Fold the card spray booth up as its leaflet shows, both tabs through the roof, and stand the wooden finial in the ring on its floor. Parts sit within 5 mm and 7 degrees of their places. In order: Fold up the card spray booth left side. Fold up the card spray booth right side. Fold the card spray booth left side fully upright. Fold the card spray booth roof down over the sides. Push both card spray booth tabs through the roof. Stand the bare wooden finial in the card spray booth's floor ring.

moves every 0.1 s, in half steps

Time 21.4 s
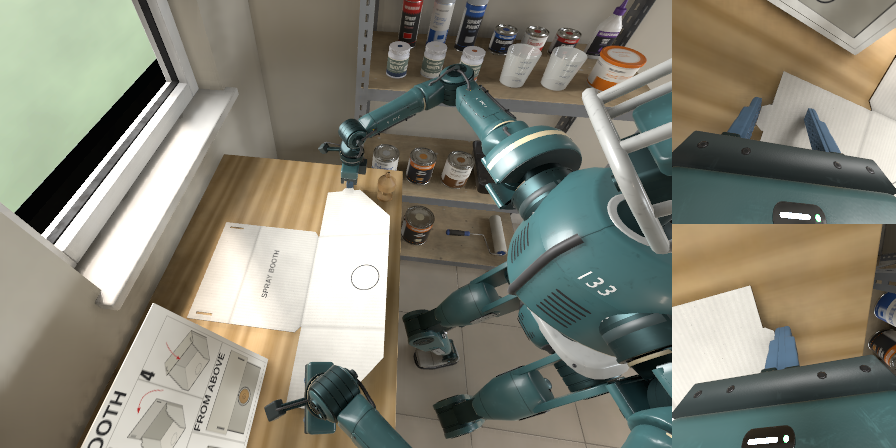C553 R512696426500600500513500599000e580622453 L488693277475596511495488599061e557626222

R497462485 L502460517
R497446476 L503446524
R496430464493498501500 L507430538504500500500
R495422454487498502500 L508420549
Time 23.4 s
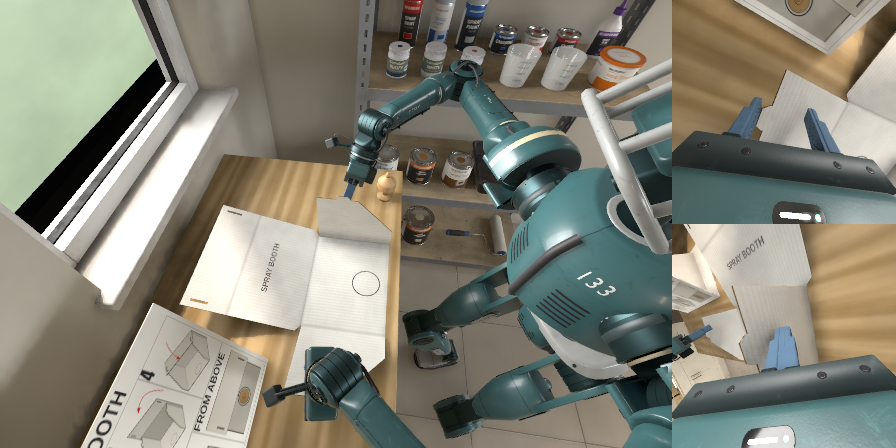C553 R506666382468582453511553584000e582620453 L489682281475596512495487599061e556622223

R490556429492500503500
R490570441 L500496504500502500500
R494580459 L506470519501510507500
R497580476e468520488 L513444536502518514500
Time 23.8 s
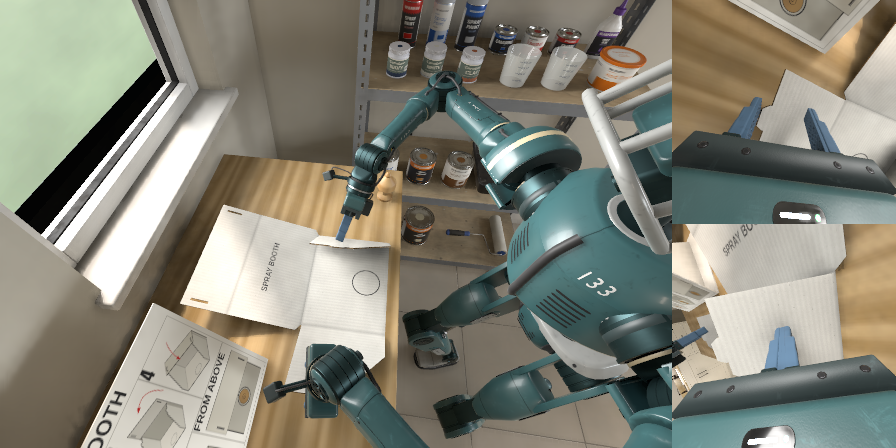C553 R504682366467579448510557581000e571627450 L489680283474596513499486599061e556621223

R499552488500500500500e480508492 L519434546503520520500
L522440552504522522510
L528452560501522523500
L533466567497520523515e497474510
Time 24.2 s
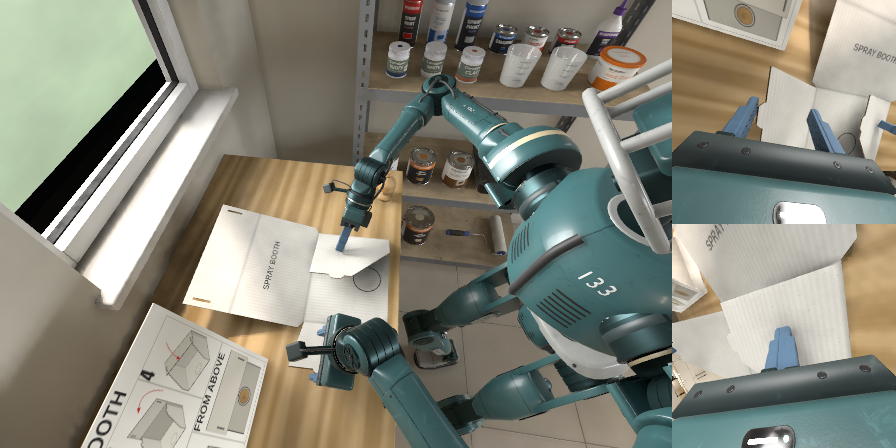C553 R504688365467579448510557581000e569627449 L493668293463591519515486598069e558615221

R500500500 L534480572494520524500
L537494571490518524510
L537506571486516522500
L536518569483516520513
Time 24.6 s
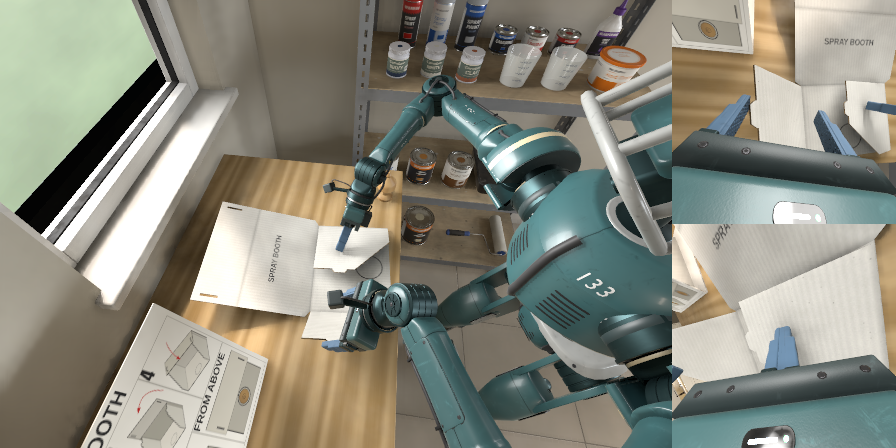C553 R504688365467579448510557581000e569628449 L502664310448583518532499595090e554611228

L535528563482514522500
L533536558482514522511
L531544548480514521500
L529550535480514521500
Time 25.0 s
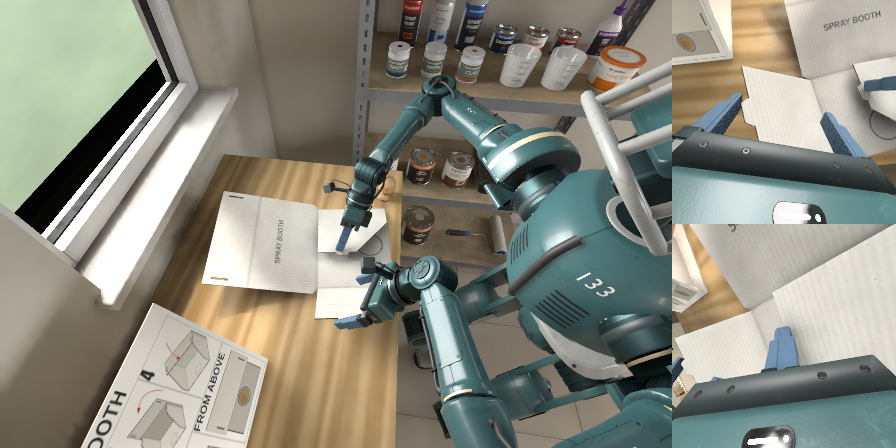C553 R504688365467579448510557581000e569628449 L509672322436576513540519589110e548612242

L522554514480514521500
L516558495480516521500
L508558484481516524500
L505554482482514522500
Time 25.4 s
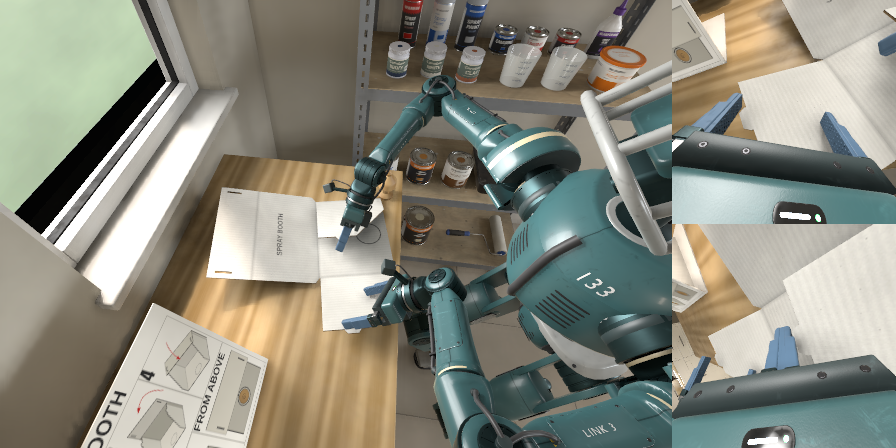C553 R504688365467579448510557581000e569628449 L513684323425565510545540580110e546616249

L504548488489510512500
R499496502 L501542494
R501472512 L500536496496500498500
R500444525
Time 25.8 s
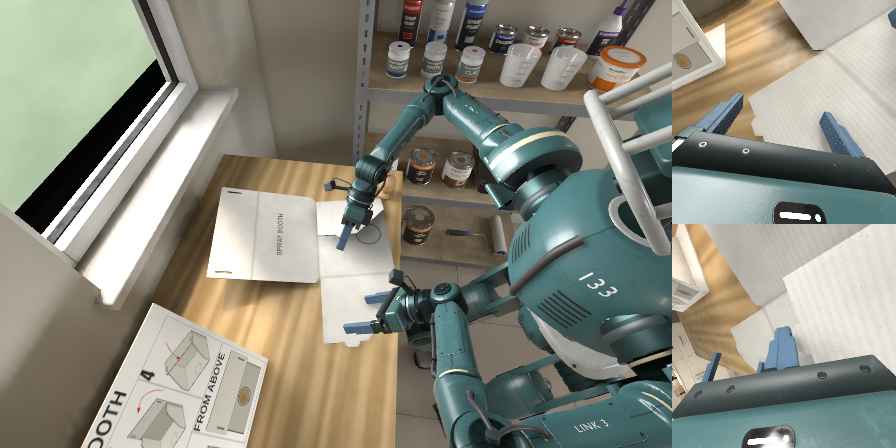C553 R504685365467579448510557581000e570627450 L514689322421560513545544577107e545620250

R503432547
R505432564
R509454582
R509480595499502497500
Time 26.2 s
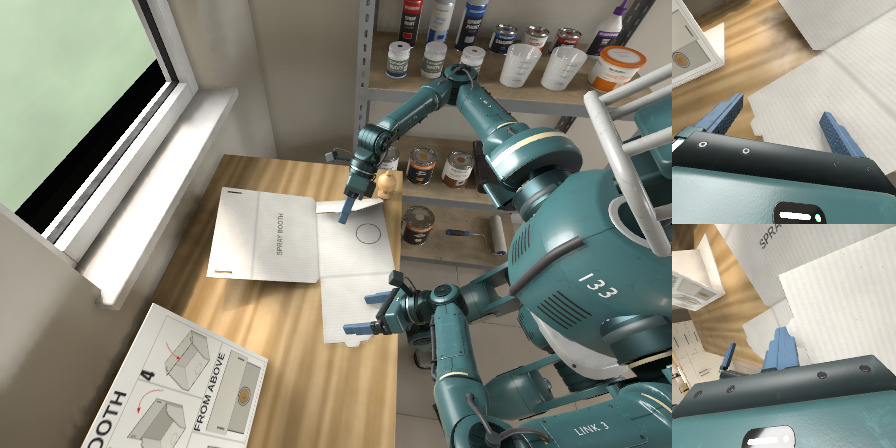C553 R505671375466578448509558581000e582622453 L514689322421560513546543578108e545620250

R494506605496508495500
R474532610494514495500
R443558613495520493500
R493516496501498498510 L493506505497500496500
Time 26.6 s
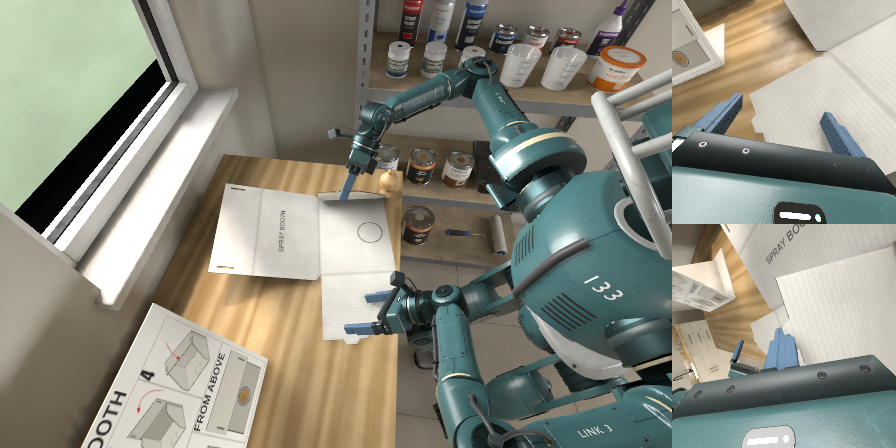C553 R505663387464574444508563577000e590619454 L514689322420558514545542579109e545621250

R493518496500500496505 L493504505
L494504503494502499500
L499506497
hold
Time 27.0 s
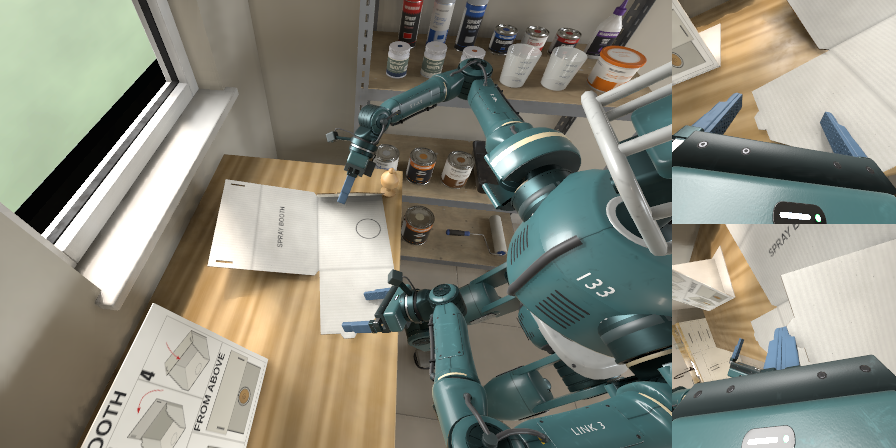C553 R505665386465574443508563577000e589619455 L513689324421559516546540579110e545621249

R500508504
L500510496
L500520496
R497508501501500498500 L497524492
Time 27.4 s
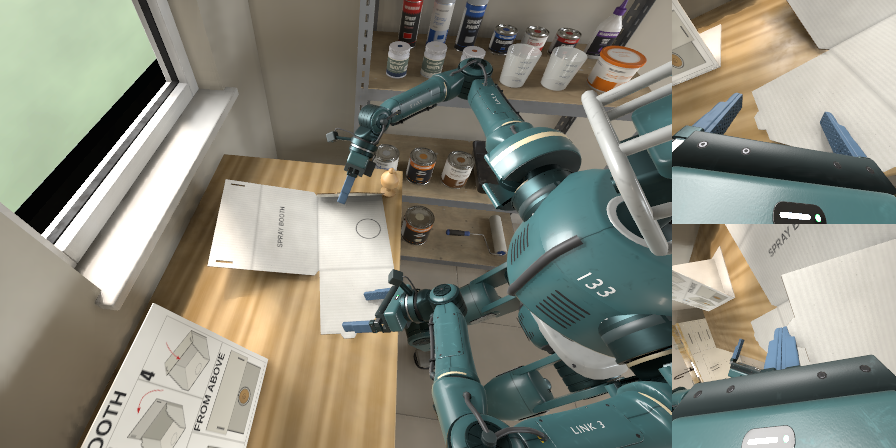C553 R505665386465574443508563577000e589619454 L513689324420558516545540579109e545621250

R497508494 L496524487
R493508483 L493522474
R489506469 L488520458
R484504458 L484520440
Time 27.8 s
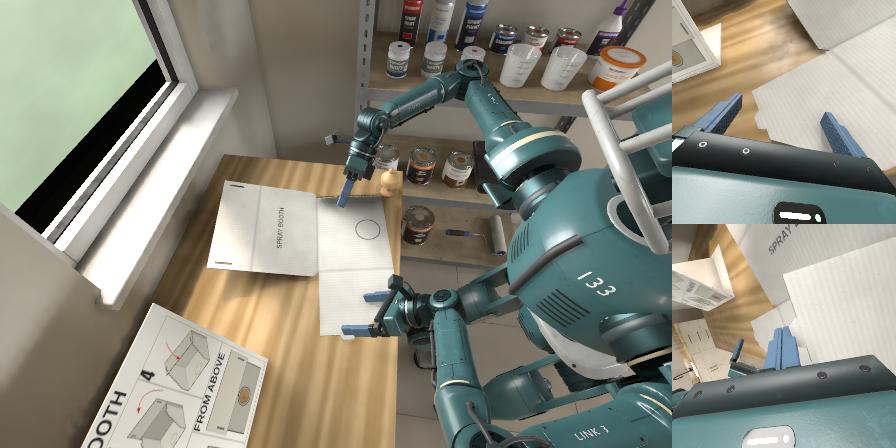C553 R504665382465575443509563577000e586620454 L512689321421558518546538580110e546621246

R482504448 L480520431
R485502456 L482518443
R493500478 L489518465
hold
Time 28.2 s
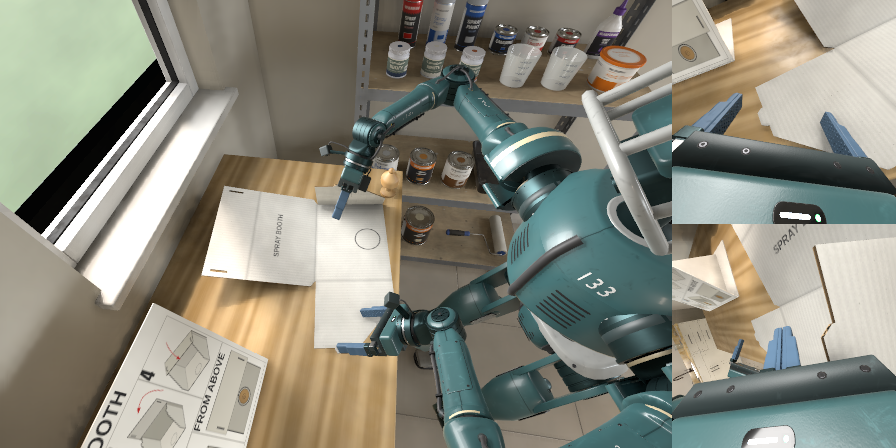C553 R501666374466575443509563577000e579623453 L510689313421558519547538580110e549619238

hold
R496502498
R495500488504498500500 L492518473490494497500
R492498471512496499500 L487520452493488492500
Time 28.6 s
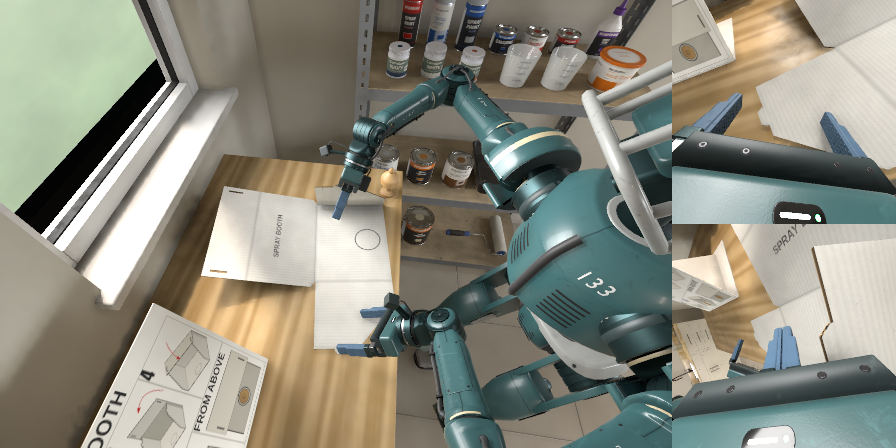C553 R501665373466575444508562578000e578623452 L510689311421559518546537580110e549619237

R491494452521494499500 L482524432497482485500
R489490443528492499500 L479526415500478478500
R488490437532490499540 L479528406502476474500
R487492434534490500540e399508443 L480528404502474474500
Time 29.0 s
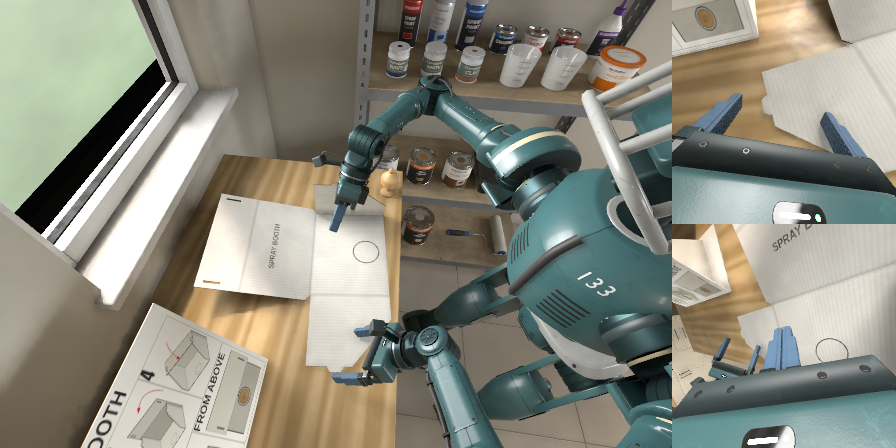C553 R500664363469584455504549587000e560627445 L507691299427567513541527587110e555616225

R488498437535490498540e403498436 L482528409502472474500
R488504444533490497540 L484526415503472472500
R490514454535490498540 L486526423502474474500
R492528464534488500540 L490524436502478479500
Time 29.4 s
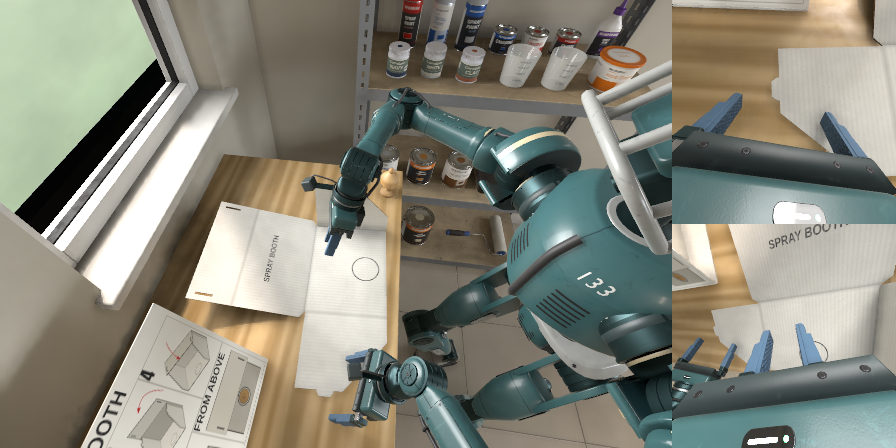C553 R497664350473594479496521598037e541626430 L505694282442581508527510596110e562613216

R495550484528490499540 L494520456498484486500
R494574512517494498540 L496516473
R490584531510496498534
R486582540509498500500
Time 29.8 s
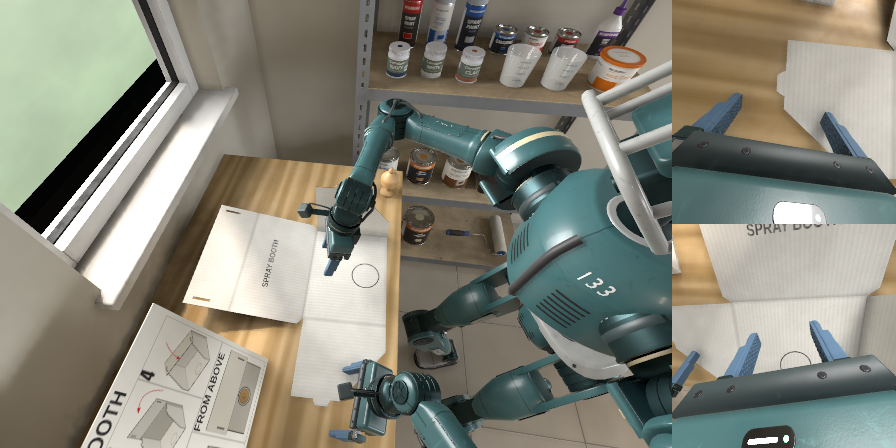C553 R496676350474596491491507599069e538630425 L504695277446584508522506597110e564613214

R482576543508498502500
R480576546507498499500
R483568536505498498500
R492558516
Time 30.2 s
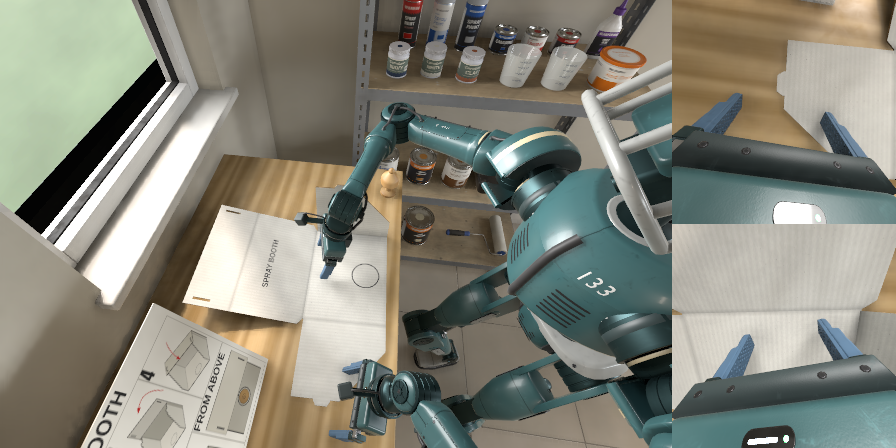C553 R492694360475597497489501599089e541635428 L504695277446584507522506597110e564613214

R497538501502500501500 L498494490495492493500
R500528500 L499458493499484484500
L495430493506480480460
L494432481508480480460
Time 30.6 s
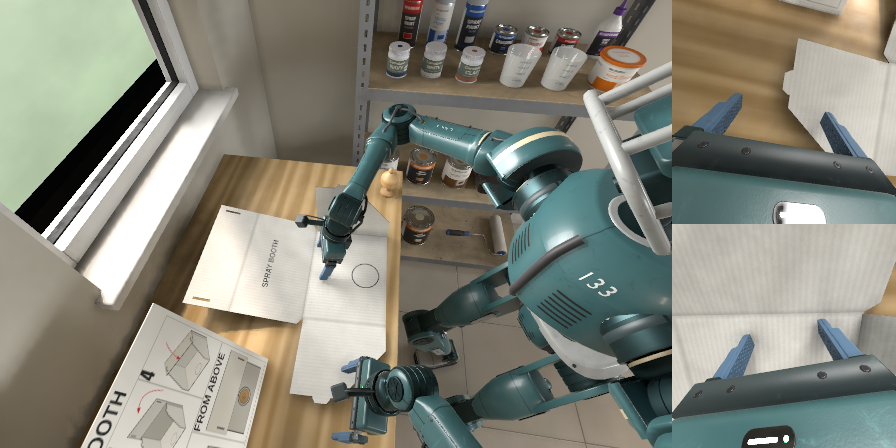C553 R492696360473596497489500599089e541636428 L504686275453588504513503599108e565607215

L480450483509480478460
L456466497512480477461
L442480512512480477500
L438488519511478479500
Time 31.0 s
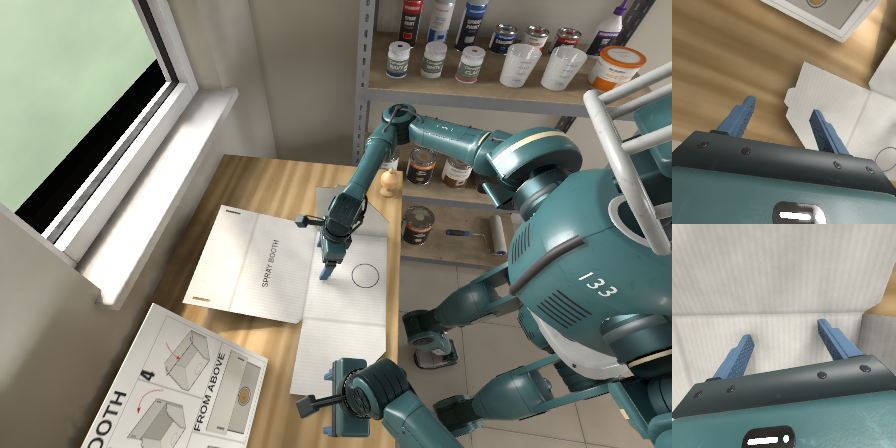C553 R492696360473596497489500599089e541636428 L497678274468595505497493600072e563604218

L452492518508484484500
L477498510
L492502503501498498500
hold
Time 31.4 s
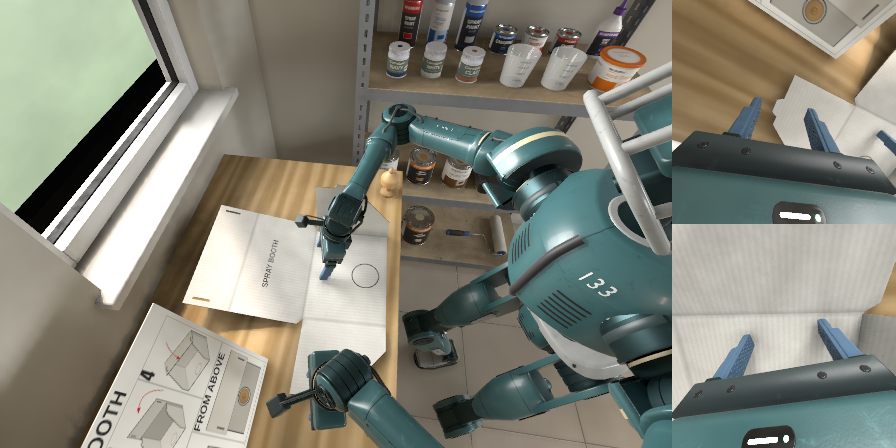C553 R492696360473596497489500599089e541636428 L491676276475597507489490599060e558606223

hold
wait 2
L494504499
hold
L496504500
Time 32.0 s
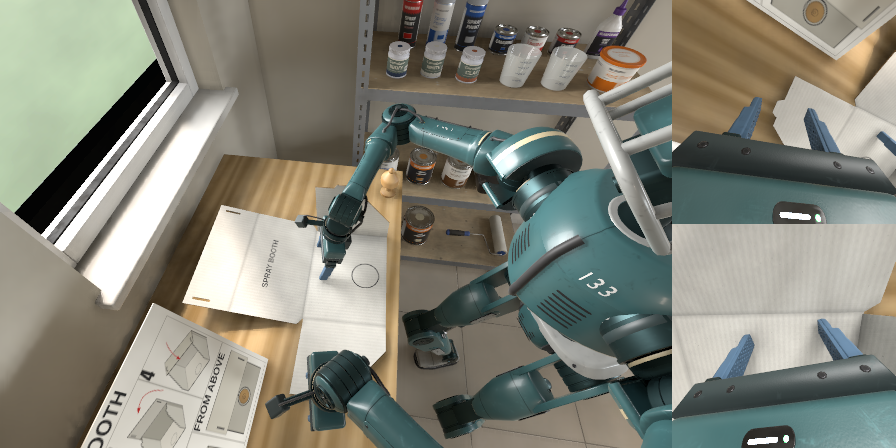C553 R492696360473596497489500599089e541636428 L491677276475597507489490599060e558606223

hold
hold
L494542520504504500500
L493580539506506501500e477538522
L494582533e479536523
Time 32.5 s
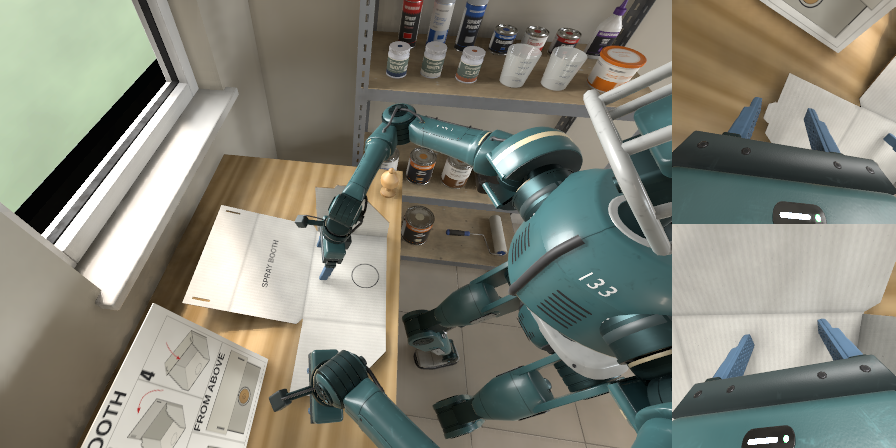C553 R492696360473596497489500599089e541636428 L490685280475596510491488599060e556610225

L495558518e488526514
L498534512e493514510
L500510513
L500488513
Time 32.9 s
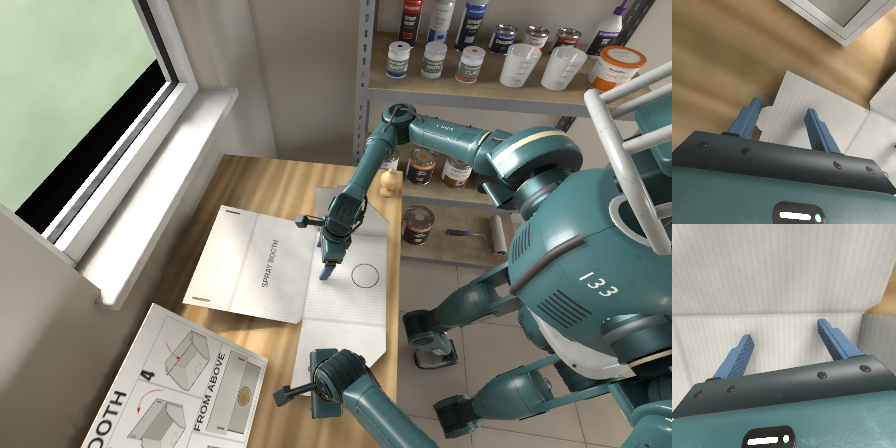C553 R492696360473596497489500599089e541635428 L490693283474596509491488599061e554614228

L499474515
L501458521
L501446528503502499500
L506436539504510505500
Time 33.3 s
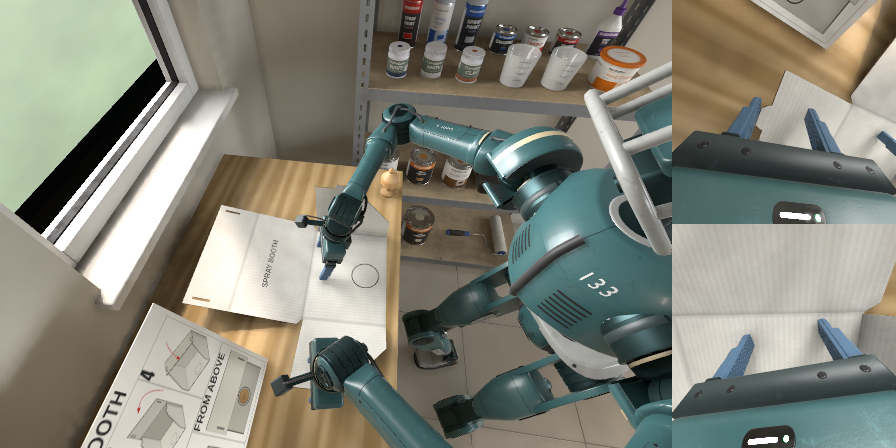C553 R492696360473596497489500599089e541635428 L491682286474596509493488599062e554609229

L513430552505520512500
L519430564504524518500
L524438571503524520500
L526446572499522520500e505460516
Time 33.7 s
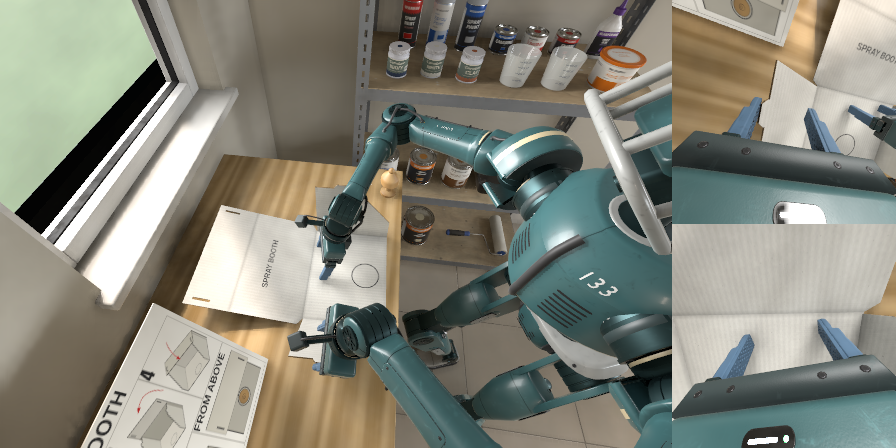C553 R492696360473596497489500599089e541635428 L495667298463591516511488599061e556601229

L523454573496522521510e501460528
L520464578494520520500e495464540
L519476580492518520517
L524490580487518520500
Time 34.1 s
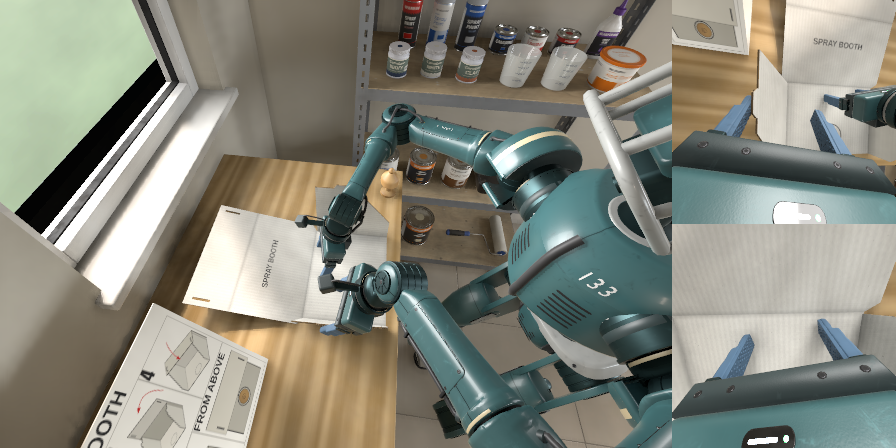C553 R492696360473596497489500599089e541636428 L499660312452586517525495597080e555593237

L528506576483518520510
L532526564480516521500
L538544552479516523514
L538560536481516524500
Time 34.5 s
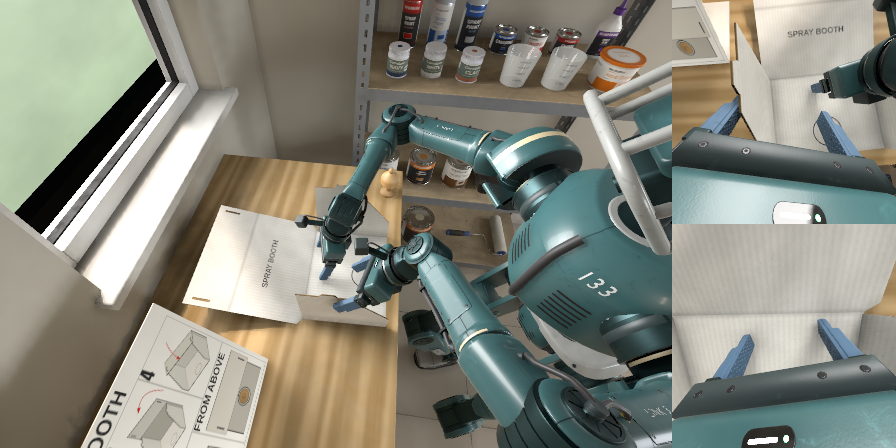C553 R492696360473596497489500599089e541636428 L508666328438578511538518591103e552590253

L534570522482514522511
L526578511483514520500
L514580503482512522500
L509574491482514522500
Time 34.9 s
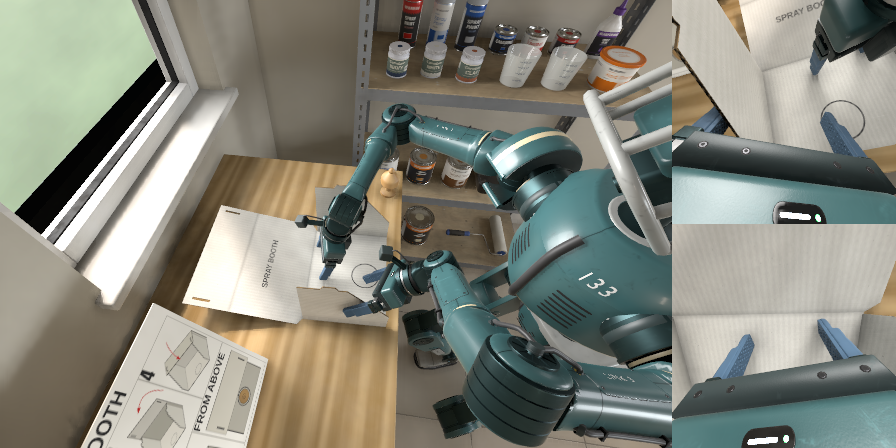C553 R492696360473596497489500599089e541636428 L513682329426567507542537583110e548597266

L506564485482516522500e486548527
L501554489489510512500e486556506
L497546496e489548503
L496538495496500498500e494530503
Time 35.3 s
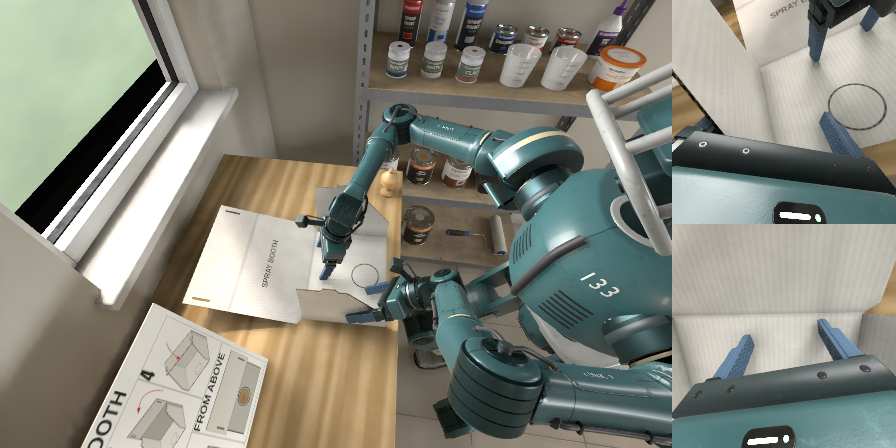C553 R492696360473596497489500599089e541636428 L514689328420559510542544579108e546605268

L496538495e496520507
hold
hold
R497500501500500496495
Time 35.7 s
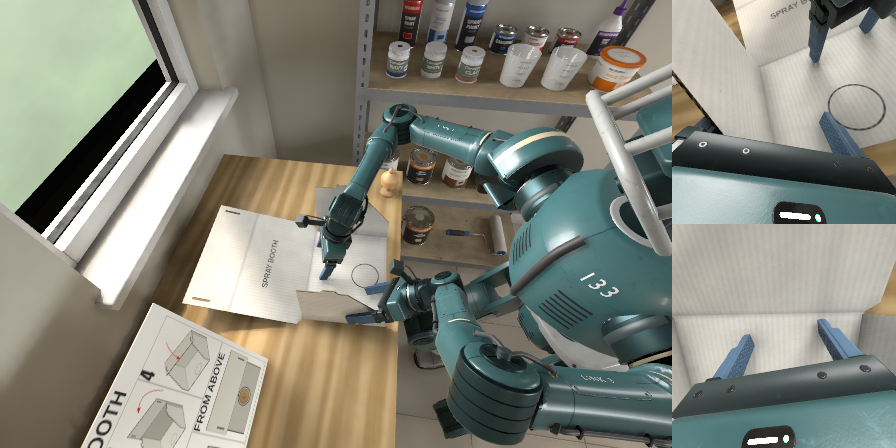C553 R492696360473596497489500599088e541636428 L514689327420559511543543580107e545606267

R491470500500500496460
R463438497496504500460
R440422498488508501460
R428428508482512500460
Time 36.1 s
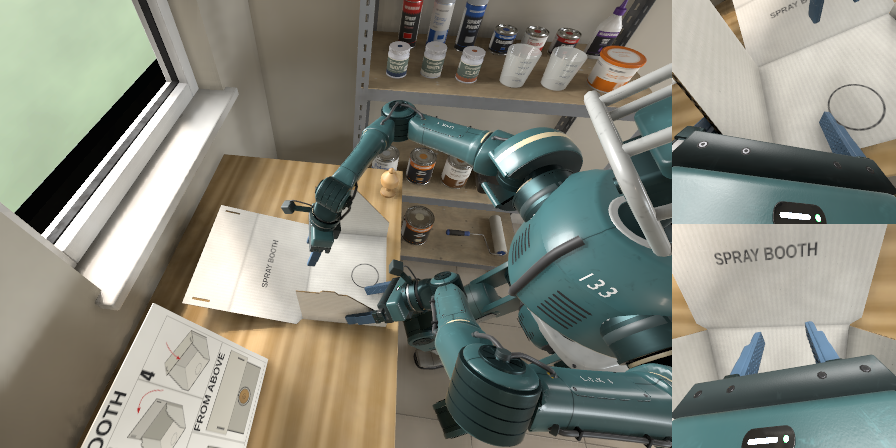C553 R483682360473596492493506600053e540632427 L514689327420560511543542580107e545606267

R425436519479514501460
R421442531477516501460
R420450541474518502460
R422466554471518503500
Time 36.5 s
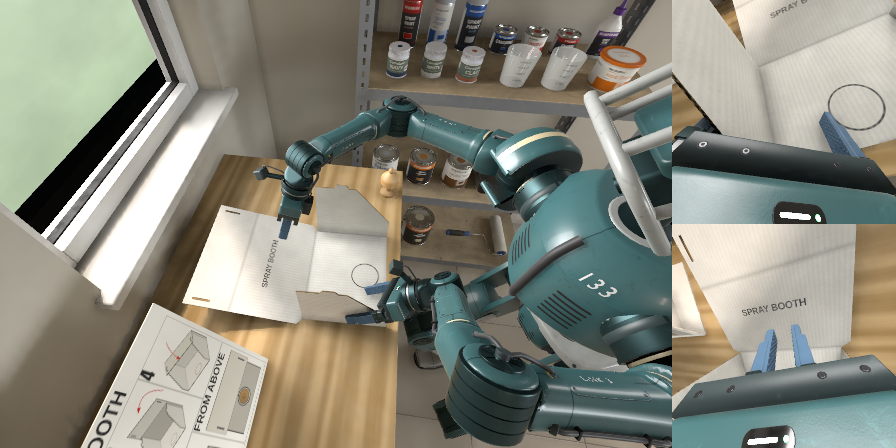C553 R467670367470593478505524597017e539629427 L514689327420560511543542580107e545606267

R426480563470520502500
R430494569470520502500
R433502576471520503500
R440512577471520503500
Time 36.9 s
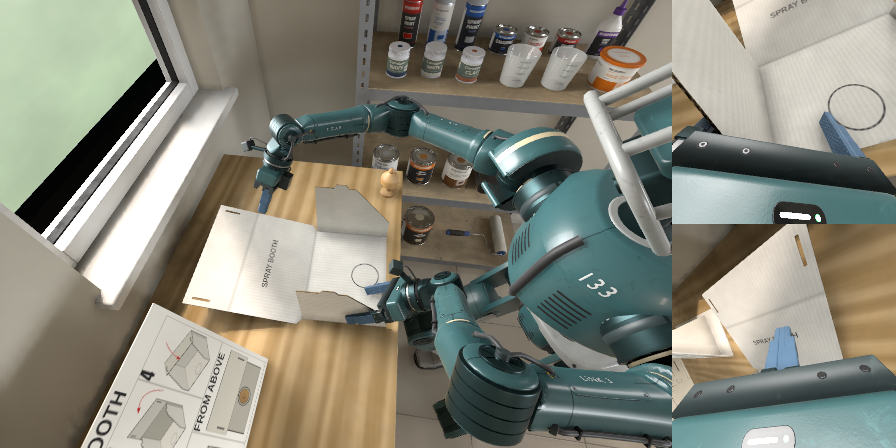C553 R452667382465586463519545587000e541631429 L514689327420560511543542580107e545606267

R446520573470520502500
R458534568470520502500
R466544561471522503500
R470552557471522503500
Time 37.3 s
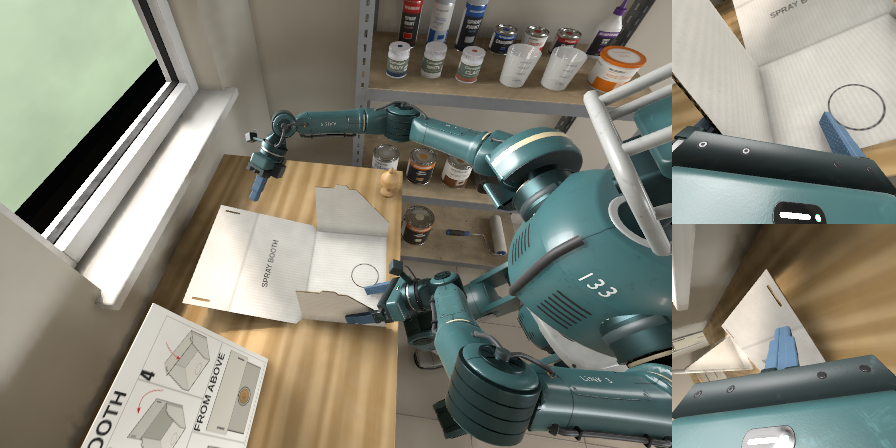C553 R444674397456575451530564571000e542635430 L514689327420560511543542580107e545606267

R471560550470520502500
R474578536470520502500
R481588519472518501500
R488562510484512501500
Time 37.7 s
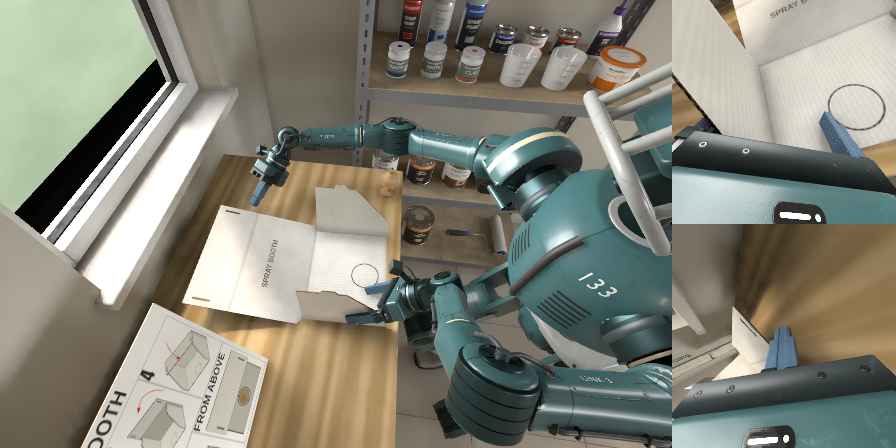C553 R440690403448563442538578551000e542645426 L514689328420560511543542580107e545606267

hold
R497506501
hold
R496508498
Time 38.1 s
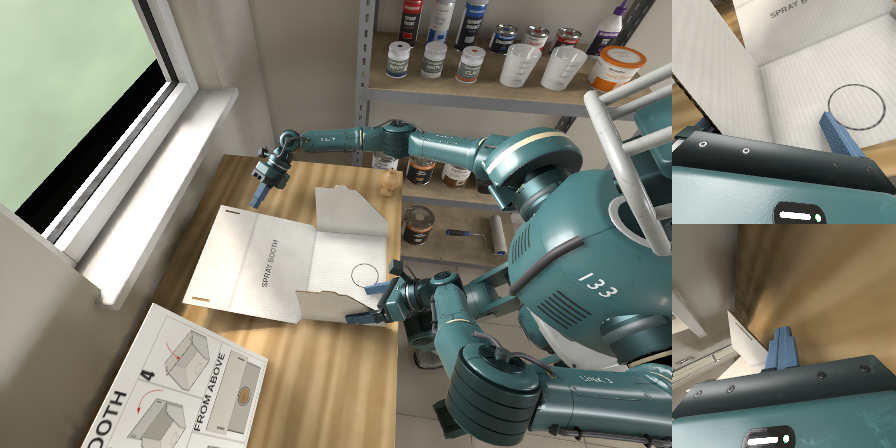C553 R440691403447562442538578550000e542646426 L514689328420560511543542580107e545606267

R496518482 L497540496e495526518
R497528462 L497544496e494534515
R494522447 Le495530518
R488504444498502499500 L496544495
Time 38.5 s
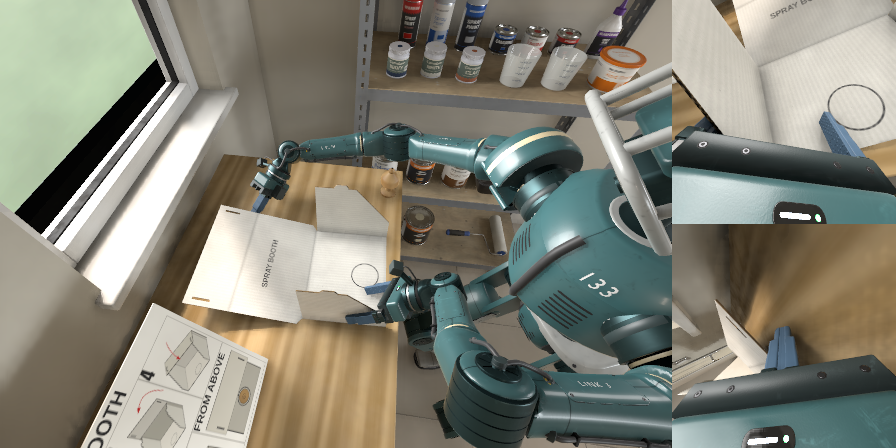C553 R440694396447562442538578550000e542648425 L514689328420559512543542580107e545608265

R482472457489500499500
R481446472478496500518
R496428478477488501500 L497544496
R519420485483482502535
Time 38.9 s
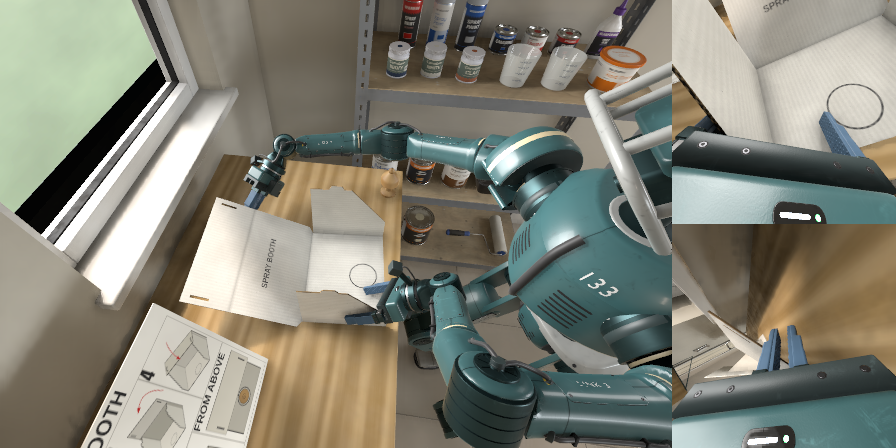C553 R439681389450554432535584541016e541646424 L514689327420559511542542581106e545609265

R536420496493478505500e522472536
R545426501503476511535e530468545
R548428503509478514500
R549428501511482513532
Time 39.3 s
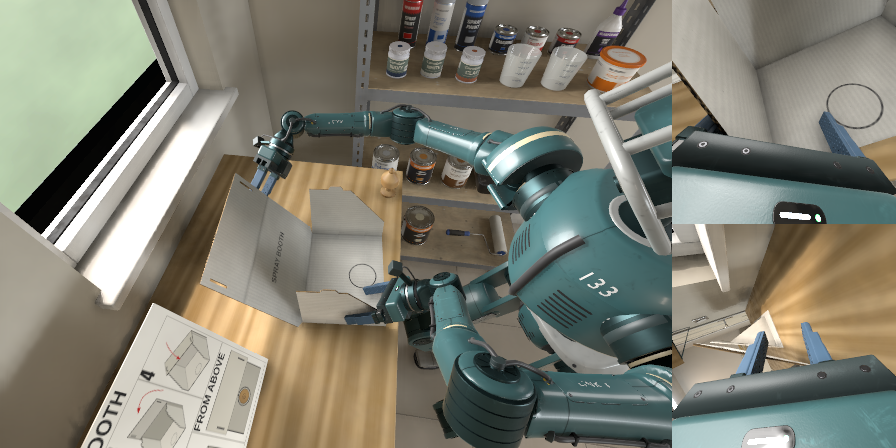C553 R450665390457553427522585548052e547640433 L514689327420559511542542581106e545609265

R553432503514482512500
R556436505519484512528
R562442507521488511500
R567448506524490510522
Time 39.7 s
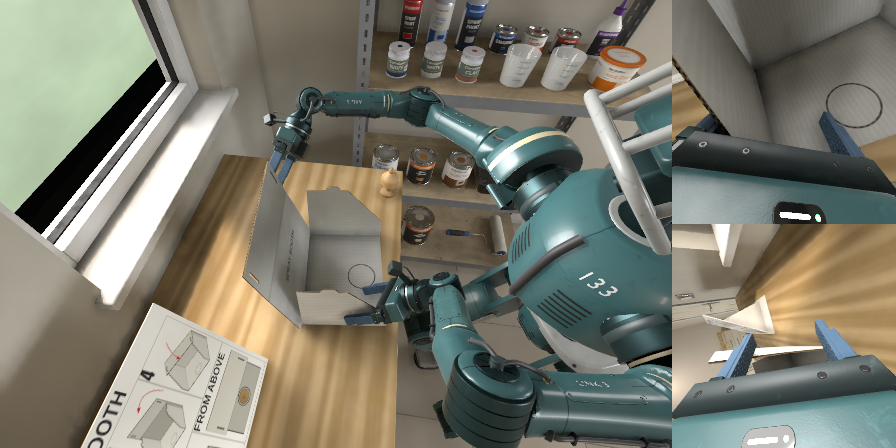C553 R461653391459559430511579560083e557633442 L513689327419558511541542581106e545609265

R571456506521496507500
R577464504517500502517
R580470506513500500500
R582480502512500502506
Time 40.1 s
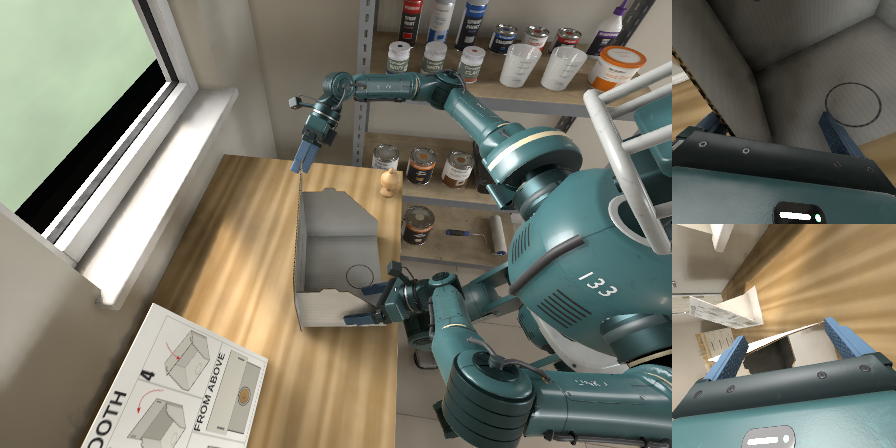C553 R478646394457567439508570571107e572625450 L513689327419558510540543581106e545609265

R582498493509500500500
R585514484
R579538474
R562552476503496499500e555478506
